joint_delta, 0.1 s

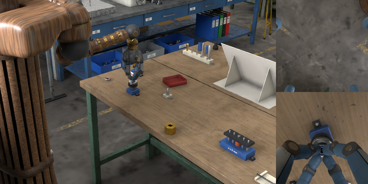R joints -59 62 78 93 -62 -102 -127, 703 -82 107, 0 0 -100, -15 99 0, 12, tips 0 -17 178, 15 0 177, 0 15 178, -15 0 178. L joints -12 88 82 126 -85 -102 -46, 446 578 291, 15 -1 -99, -39 -92 -5, 195, tips 0 110 179, 110 0 179, 0 -110 179, -110 0 179. Torso joints 400. Base. Camera -986 -1338 1094, 72 52 -46, 58 -81 0

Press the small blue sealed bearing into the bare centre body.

R499492505496508507504502t500500501i502500501m500502501r498500501 L500500500500500500500500 B500500500
